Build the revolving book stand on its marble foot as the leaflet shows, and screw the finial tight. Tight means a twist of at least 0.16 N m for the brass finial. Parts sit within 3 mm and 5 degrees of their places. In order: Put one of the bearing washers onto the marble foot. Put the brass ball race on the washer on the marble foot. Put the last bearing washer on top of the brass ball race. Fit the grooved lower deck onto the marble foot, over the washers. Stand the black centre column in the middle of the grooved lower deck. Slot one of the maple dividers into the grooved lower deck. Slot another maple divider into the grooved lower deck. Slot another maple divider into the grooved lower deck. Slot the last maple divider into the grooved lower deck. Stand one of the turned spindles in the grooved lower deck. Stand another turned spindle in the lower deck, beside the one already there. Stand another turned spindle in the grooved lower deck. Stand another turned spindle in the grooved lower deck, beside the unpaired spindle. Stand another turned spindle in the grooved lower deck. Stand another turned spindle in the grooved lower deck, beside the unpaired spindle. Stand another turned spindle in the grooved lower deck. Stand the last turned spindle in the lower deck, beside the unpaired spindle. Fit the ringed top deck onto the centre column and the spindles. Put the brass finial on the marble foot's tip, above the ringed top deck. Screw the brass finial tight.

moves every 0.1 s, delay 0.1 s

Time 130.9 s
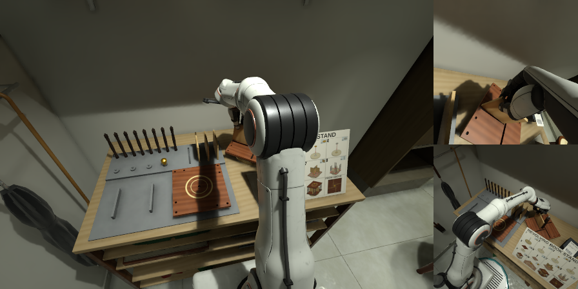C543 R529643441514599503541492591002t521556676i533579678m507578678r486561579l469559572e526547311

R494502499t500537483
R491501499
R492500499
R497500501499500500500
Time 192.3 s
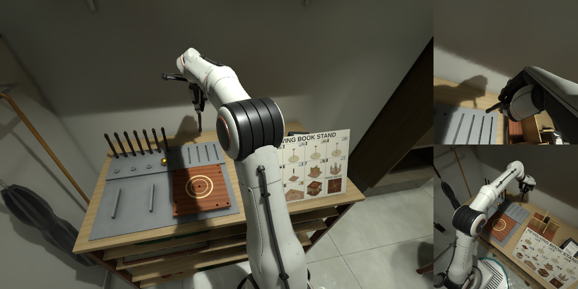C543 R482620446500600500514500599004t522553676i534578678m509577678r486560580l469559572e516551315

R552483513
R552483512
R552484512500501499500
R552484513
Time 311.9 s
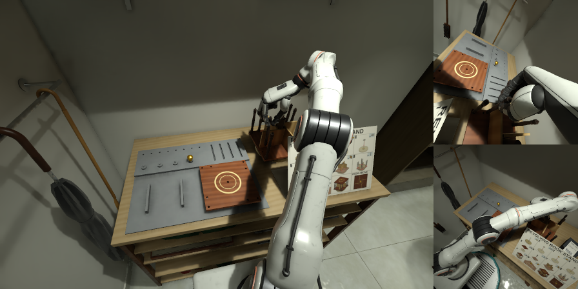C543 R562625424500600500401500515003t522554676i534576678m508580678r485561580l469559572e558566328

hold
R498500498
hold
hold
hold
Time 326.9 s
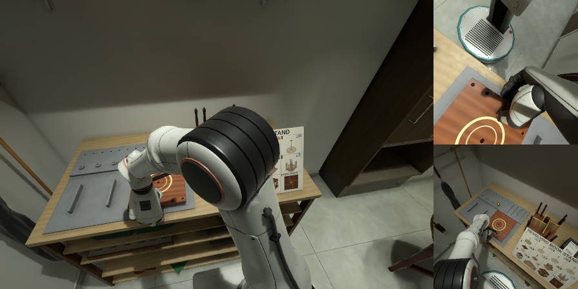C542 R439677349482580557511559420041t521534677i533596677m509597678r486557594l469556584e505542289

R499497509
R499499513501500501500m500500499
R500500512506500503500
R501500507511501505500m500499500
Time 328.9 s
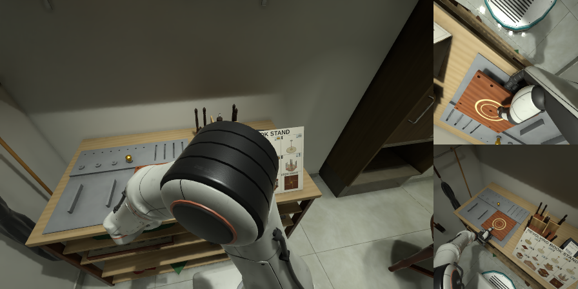C543 R437670355481528594506596473034t522545677i534600678m509599679r486557594l469556584e503540278

R502499496510500502500t500503500m500498499
R501500497508500502500t500507497i499495499m500494498r500500498l501500499
R501502498t502519493i498489498m499488496r500500496l501501496
R501503500t503530487i498483496m499483494r500500496
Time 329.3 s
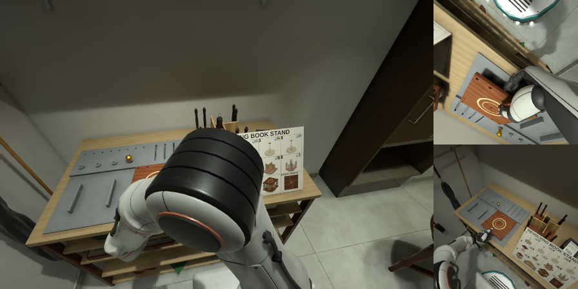C542 R437669353481515597503599485023t522552675i533597677m509595677r486557593l470556584e499542277

R501503501t503527488i498486496m499485494r500500496l501501496
R501503501501500500500t503523489i499487496m499485494r500500496l501501497
Rr500500496l500501497
Rt503524489i499487496r500501496l500501497
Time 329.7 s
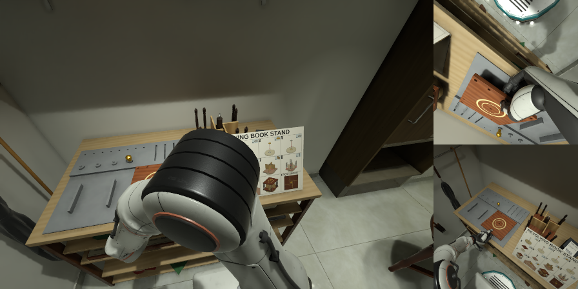C542 R437670353480515597503599485006t523562672i533589676m509589676r486557587l470557578e498542277

Rr500501496l500501497
Rr500501496l500501497
hold
Ri498488497r499501497l500501497
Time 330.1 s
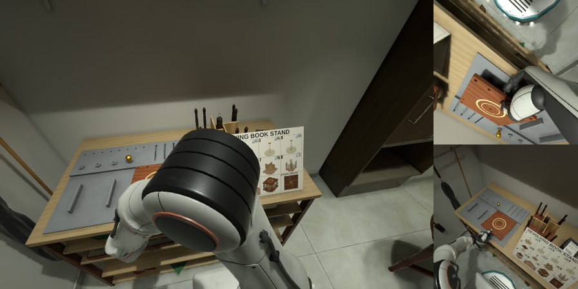C542 R437670353480516597504599485006t523562672i533589676m509589676r486558582l469559574e498542277

hold
hold
R501497501507501502500i499488496r500502499
R501491501512500503500
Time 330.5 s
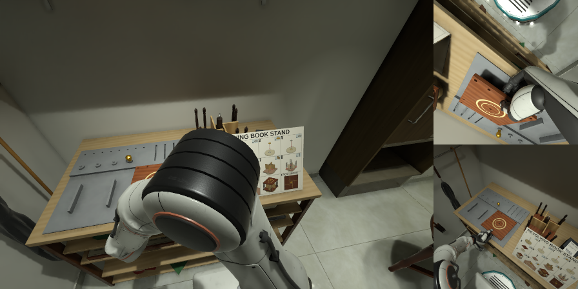C542 R437670353480515597503599485006t523562672i532589677m509589677r486559580l469560572e498542277

R501486501515500503500t503527488i499486496m500484493r500502499
R502484501516501503500
R501482500517500504500
R501482500517500504500t503531485i498488496m499485494
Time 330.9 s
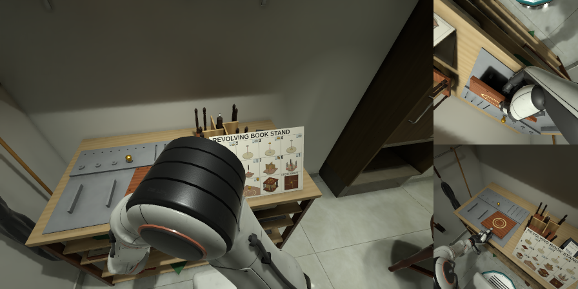C543 R437663354480495598499600505009t523558674i533588676m509588676r486561579l469560572e495543276

R501482500517500503500
R501483500516500503500
R501485500515500503500
R500487500513500503500
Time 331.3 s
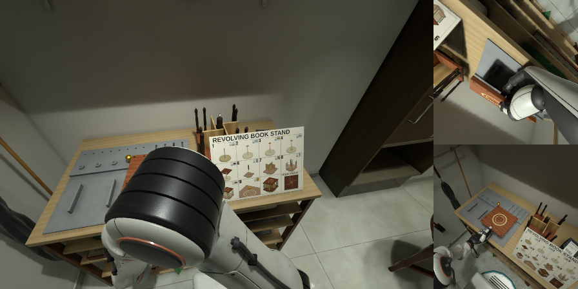C543 R437655354481473594494596526009t523558674i533588676m509588676r486561579l469560572e490546275

R501492500t503533484m499486495
hold
R501499500503500500500
hold
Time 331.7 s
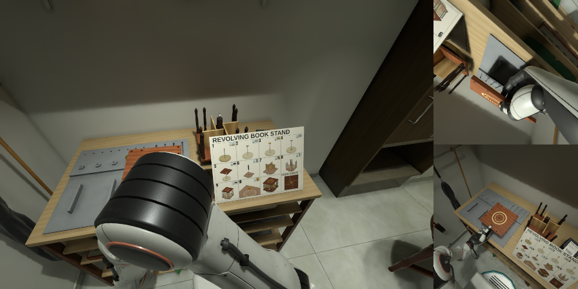C542 R437652354482466592493594534009t523559674i533588676m509588676r486561579l469560572e486548275

R501498500
hold
hold
hold
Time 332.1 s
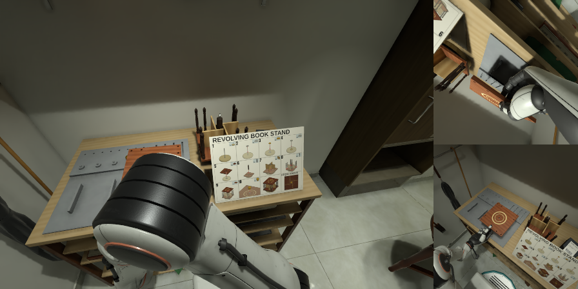C542 R437652354481465592493594534008t523559674i533588676m509589676r486561579l469560572e486549275

hold
B502504500
R501499500502500501500 B506514500
B512528500
B517540499
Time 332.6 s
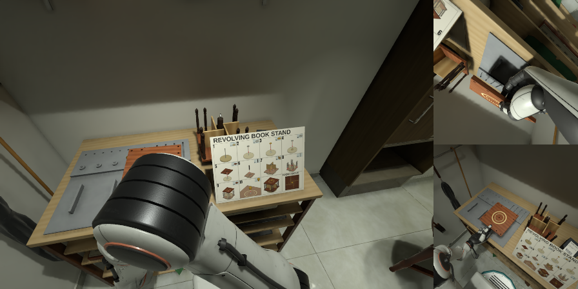C542 R437652354482465592492593535008t523559674i533588676m509589676r486561579l469560572e484549275

B520548499
R500499501502501500500 B521551500
B520548500
B517539500
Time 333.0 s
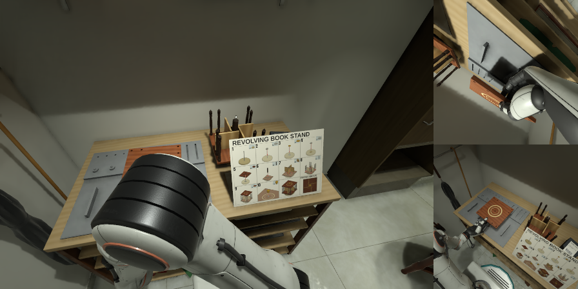C542 R437652354482464592493593535008t523559674i533588676m509589676r486561579l469560572e485549275

B512527500
Rt503533483i499489497m499486495 B506514500
hold
hold
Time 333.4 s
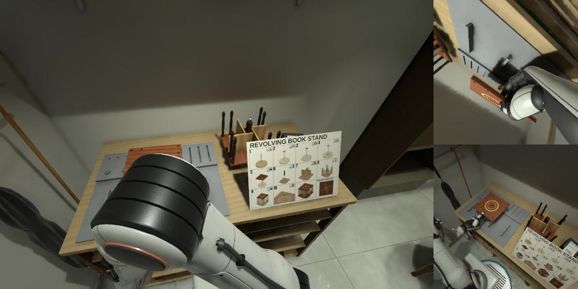C543 R438652354482464592493593535008t523559674i533588676m509589676r486561579l469560572e486549275

hold
hold
hold
hold
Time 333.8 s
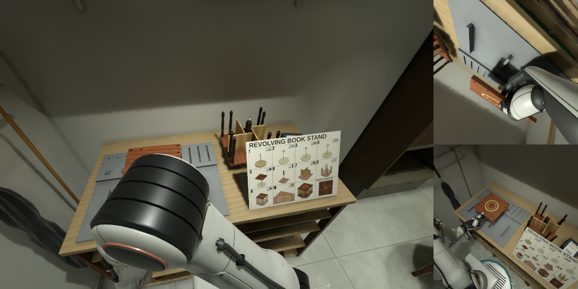C543 R437652354482464592493593535008t523559674i533589676m509589676r486561579l469560572e485549275

R507491509501505500500
R514483518501510500500
R521475526502514501500
R524471530502517501500
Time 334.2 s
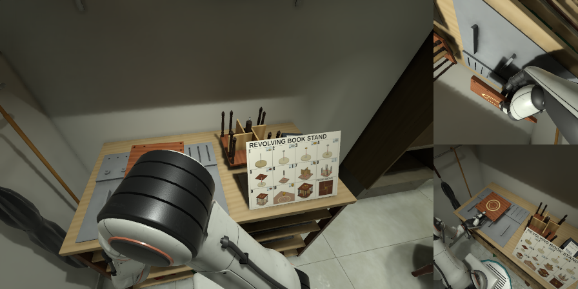C542 R441649358489465593496594535008t523559674i533589676m509589676r486561579l469560572e487548276

R526469533501518500500
R527469533501518500500
R527470534501519501500
R526473534502519501500
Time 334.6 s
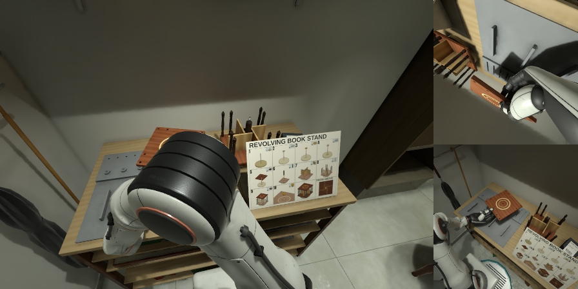C543 R453637371512465593505594535008t523559674i533589677m509589676r486561579l469560572e494545280

R527476534502518500500
R528479534501518500500t503534483m499486496
R529482535501518500500
R530483536502518500500
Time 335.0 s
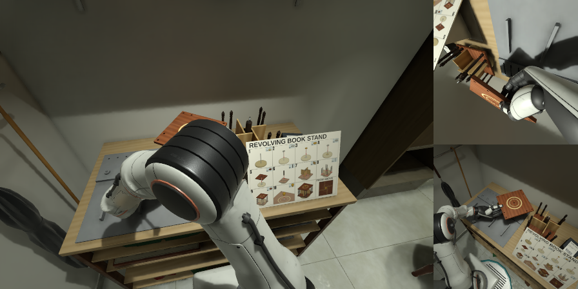C543 R466627386538466586514594531008t523560674i533589677m509589676r486561579l469560572e496545287

R531486535502518500500
R532488534501518499500
R533490533501518499500
R533492533502517499500
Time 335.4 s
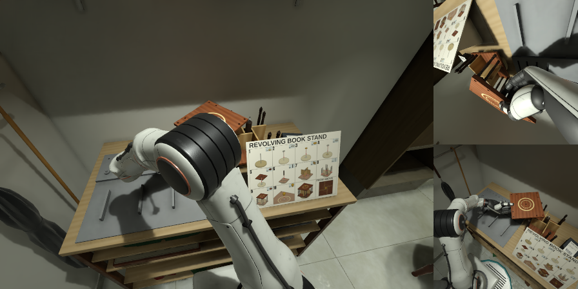C543 R480621400560467573522594525008t523560674i533589677m508589677r486561579l469560572e494550297

R533494532502517499500
R533495531501518500500
R533497531501518500500
R533499531501517499500
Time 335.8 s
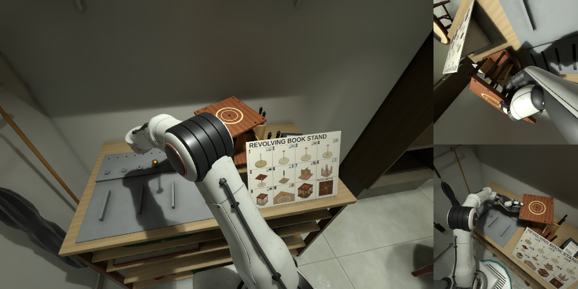C543 R495619414578468553527595518008t523560674i533589677m508589677r486561579l469560572e493558311

R531500530501516498500
R530501529501515498500
R525502522501512498500
R517501515501508498500
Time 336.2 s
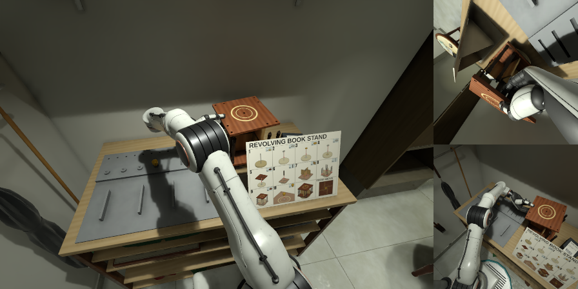C543 R509620426590469531530595510008t523560674i533589677m508589677r486561579l469560572e493573326

R508499508
R503499502501500498500
R501498499
hold
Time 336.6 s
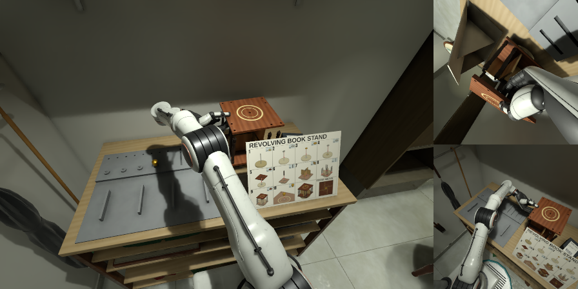C543 R513621430592468524531595508008t523560674i533590677m508589677r486561579l469560572e494580332

hold
R501499499500500498500
Rt502534482
R501498499500500498500
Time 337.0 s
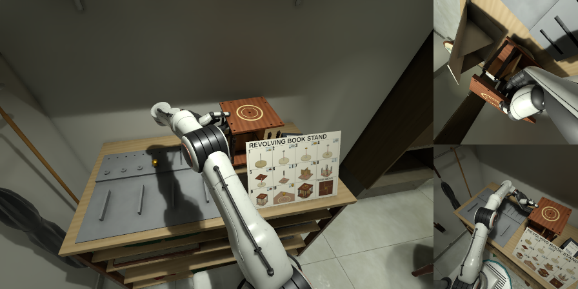C543 R513621430592468524531595508008t523560674i533590677m508589677r486561579l469560572e494580332

hold
R502498499500500498500
hold
hold
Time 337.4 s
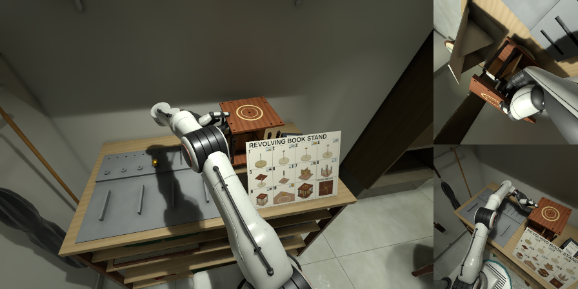C543 R513621430591467524532594507008t523560674i533589677m508589677r486561579l469560572e493581332

hold
hold
hold
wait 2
R502498498
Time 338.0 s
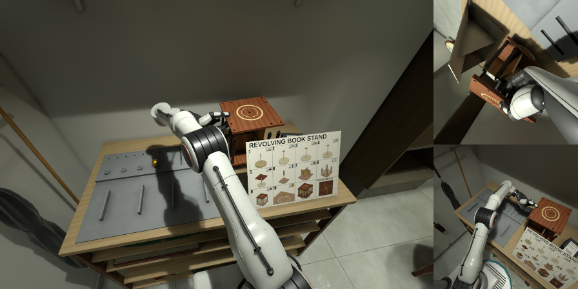C543 R513621430591467524532594507008t523560674i533589677m508589677r486561579l469560572e493581332

hold
hold
hold
R503500498498500501500
